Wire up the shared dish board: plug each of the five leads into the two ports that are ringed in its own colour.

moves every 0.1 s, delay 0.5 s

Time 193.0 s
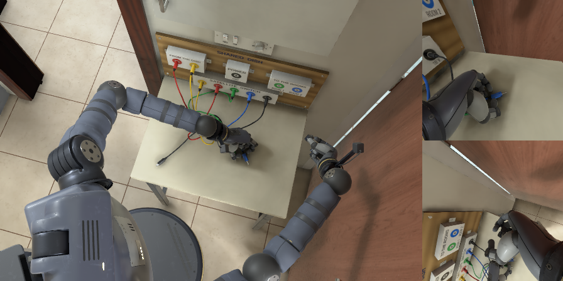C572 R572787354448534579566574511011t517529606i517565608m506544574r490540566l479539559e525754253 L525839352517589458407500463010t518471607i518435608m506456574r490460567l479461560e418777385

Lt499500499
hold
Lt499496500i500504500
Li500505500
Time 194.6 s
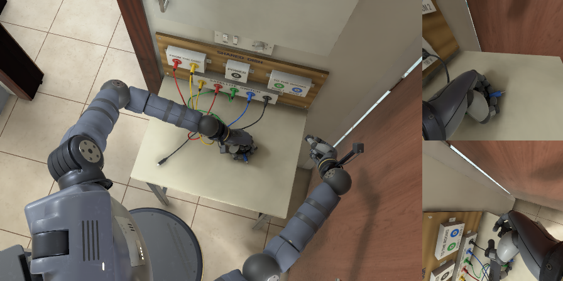C572 R572787354448534579566574511011t517529606i517565608m506544574r490540566l479539559e525754253 L525841352516589457406500465000t518465605i519444607m506456572r490460565l479461559e419777385

hold
L500498500m500500497r500499497l500500498
R500499500500499499500 L499490502499499500500
R500497500499499499500 L499481504498498500500m500500497l500499498
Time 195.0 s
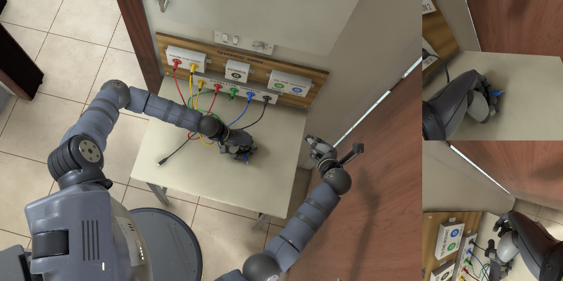C572 R572787354448534579566574511011t517529606i517565608m506544574r490540566l479539559e525754253 L525841352516589457406500465000t518465606i519444607m506456569r490460561l479460556e419777385

R500496500499499498500 L500478505496493500500
R499497500499498498500e503493499 L501479505493489500500t502484492i503515491m500499499r499499499
R500497499499498498500e504492498 L503482504491486499500
R501496499499499498500e504493499 L505482504490485499500r500498499l500499499
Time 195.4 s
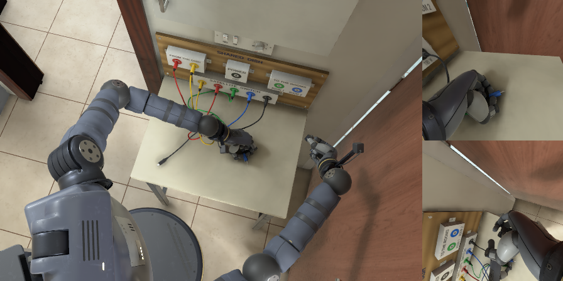C572 R572787354448534579566574511011t517529606i517565608m506544574r490540566l479539559e525754253 L525840352516589457406500465000t518465606i519444607m506456565r490460558l479460553e418776385

R500496500498498497500 L506483502489484499500
R499495500498497496500 L507483503489484499500
R499494500498497496500 L507484502489484500500
R500494500498498497500e502491499 L508483503490484500500
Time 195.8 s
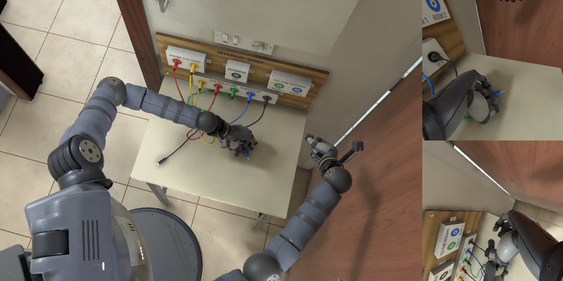C572 R571786354447537577568572512011t517529606i517565608m506544574r490540566l479539559e526752253 L525831354522585453411497454000t518465606i519444607m506456563r490459557l478459552e415776386

R499494500498498497500e504490500 L510484501490484499500
R500495499498497496500e502492500 L510485501490484499500
R499494500498497496500e501494501 L510485501490484499500
R500494500497497496500e500492502 L510485502490484499500
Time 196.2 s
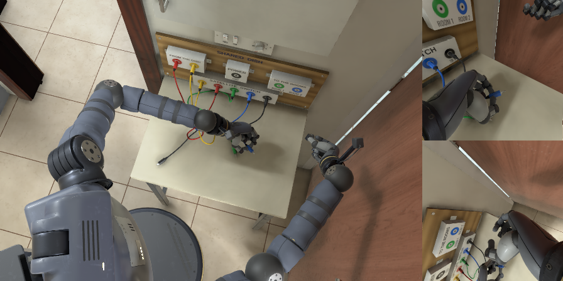C572 R572784353447541574571569512011t517529606i517565608m506544574r490540566l479539559e527749253 L528823355535577447424489435000t518465606i519444608m506455563r490458556l478458551e414779384

R499493500497496495500e501492502 L511485501490484500500
R500493500498496495500e501491501 L511485501490484500500
R500493500498497496500 L511485500490484499500
R500493499498497496500 L511485500489484499500
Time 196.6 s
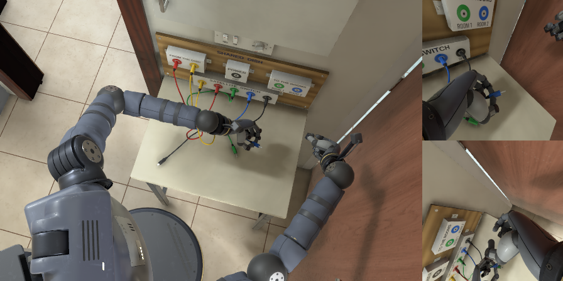C572 R572782353446546571574566513011t517529606i517565608m506544574r490540566l479539559e527746253 L533816356549568445442479422000t517465606i519444608m506455563r490458556l478458551e416783380

R498494500497497495500 L511485500489484499500
R499494500497497495500e501491500 L511485500490484499500
R500494500498497496500e501490501 L511485500490484499500
R500494499498497496500e502490502 L511485500490484499500
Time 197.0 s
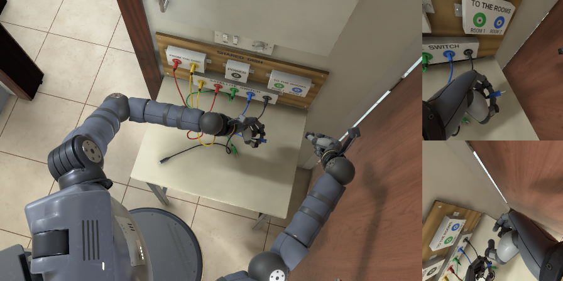C572 R572779353446553566578561515011t517529606i517565608m506544574r490540566l479539559e528742254 L538809357564559450464465414000t517465606i519444608m506455563r490458556l478458551e421788375

R499494500498497496500e501491501 L511485500490484500500
R499494500498497497500e499492500 L511485500490485500500
R500496500498498497500e500492503 L512485500490484499500t502483490i503517490r499499500
R500496500499498497500 L512486500490484499500t502484491i503515491
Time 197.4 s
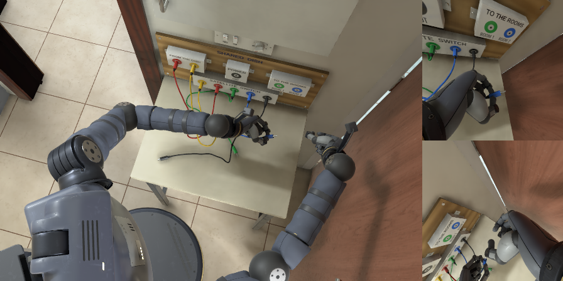C572 R571777353447559562581556516011t517529606i517565608m506544574r490540566l479539559e528739254 L543803357574551456482453414000t517465606i519444608m506455563r490458556l478458551e428792369

R500496499499498498500 L512486501489484500500t502483490i503517489e524498487
R500496499499498498500 L513486503489484500500t503482490e524495488
R499497500499499498500 L513487505490484499500t503479488i504519487e524495487
R499498500499499498500e500493500 L513489507490484499500t504477485i505522484e523495487
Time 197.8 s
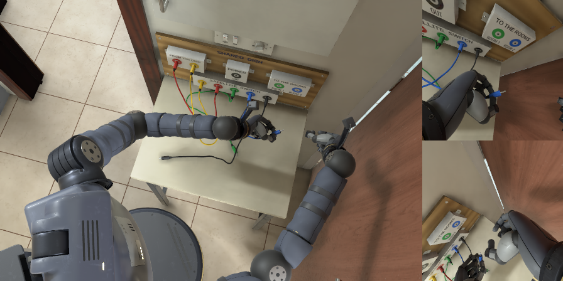C572 R571775353448563558583553518011t517529606i517565608m506544574r490540566l479539559e528735254 L548796358583545468501440420000t517465606i519444608m506455563r490458556l478458551e437794363

L513491509490484499500t505474482i506524481
R501498500499499499500 L512493510490484500500t505472479i506526478
L511496513490484500500t506469476i507528476
R500498500 L511498514489483499500i507528475
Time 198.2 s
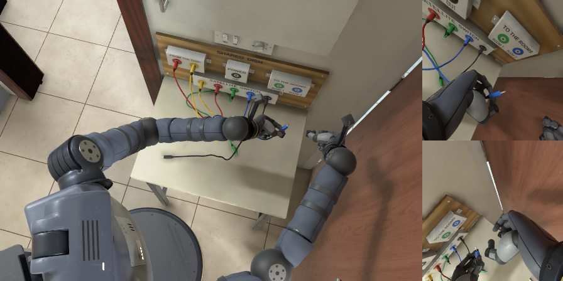C572 R571773353449566555584550519011t517529606i517565608m506544574r490540566l479539559e528734255 L553790360590540482518429432000t517465606i519445608m506455563r490457556l478458551e447792358

R500499499500500499500 L509501515489483499500
R500499499 L508501515490484499500
R500499499 L508503516490484500500
L507504516490484500500
